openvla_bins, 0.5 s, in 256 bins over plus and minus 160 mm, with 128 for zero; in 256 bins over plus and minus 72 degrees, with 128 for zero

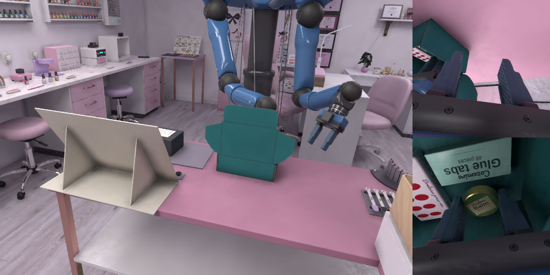R 193 105 1086, -13 98 12, 95 16 -28, 46. L 412 23 1061, -51 86 5, 52 36 -77, 50. Base. Camera 546, 4 -92 -39

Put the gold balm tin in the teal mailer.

128 137 131 127 128 128 166 128 128 128 128 128 128 136 128 128 128
